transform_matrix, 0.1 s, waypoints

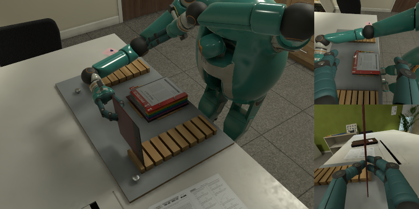R 596 -62 179, 10 98 -18, 99 -12 -8, 0, tips 0 -8 144, 12 6 146, -12 6 146. L 321 -101 387, -9 -71 -70, -99 13 0, 126, tips 0 75 145, 12 -74 147, -12 -74 147. Base. Camera 983 644 947, -47 -57 -67, -77 64 0
right matrix: 0.099 0.990 0.104 0.596 0.167 -0.119 0.979 -0.062 0.981 -0.079 -0.177 0.179; gripper: 0.000; thumb: 0.000 -0.008 0.144; index: 0.012 0.006 0.146; middle: -0.012 0.006 0.146
left matrix: -0.091 -0.992 -0.088 0.321 -0.695 0.127 -0.708 -0.101 0.714 -0.003 -0.700 0.387; gripper: 0.126; thumb: 0.000 0.075 0.145; index: 0.012 -0.074 0.147; middle: -0.012 -0.074 0.147
base: 0.000 0.000 0.000

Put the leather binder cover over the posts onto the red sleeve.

right matrix: 0.100 0.990 0.101 0.596 0.162 -0.116 0.980 -0.140 0.982 -0.081 -0.172 0.219; thumb: 0.000 0.018 0.128; index: 0.012 -0.014 0.135; middle: -0.012 -0.013 0.135
left matrix: -0.092 -0.992 -0.087 0.321 -0.693 0.126 -0.710 -0.101 0.715 -0.005 -0.699 0.386
base: -0.001 0.000 0.000
